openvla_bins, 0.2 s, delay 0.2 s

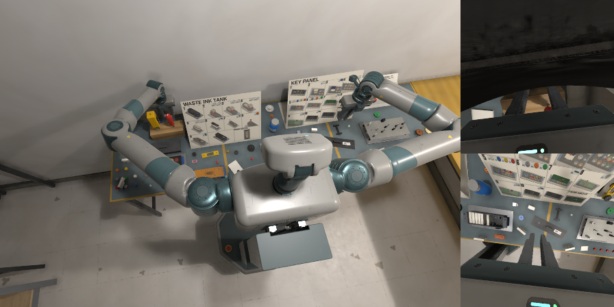R 556 -177 1155, 1 38 92, 99 -15 5, 16. L -363 -226 1365, 0 33 94, 99 -16 6, 44. Base. Camera 1265, -1 -38 -92

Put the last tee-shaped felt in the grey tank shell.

128 128 128 128 128 128 32 128 114 90 127 129 128 77 128 128 128
